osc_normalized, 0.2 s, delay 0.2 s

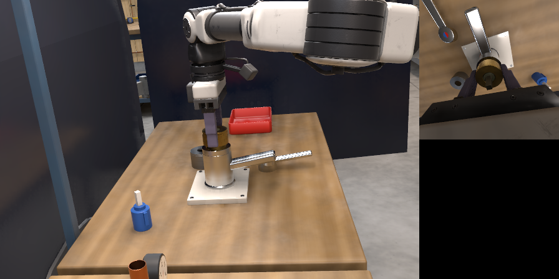R 757 -81 118, 0 0 -100, 3 100 0, 51. Base. Camera 598 829 431, 17 -93 -33, -98 -15 -10

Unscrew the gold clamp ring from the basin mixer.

[0.000, 0.000, 0.000, 0.000, 0.000, 0.660, 0.35, 0.000, 0.000, 0.000]
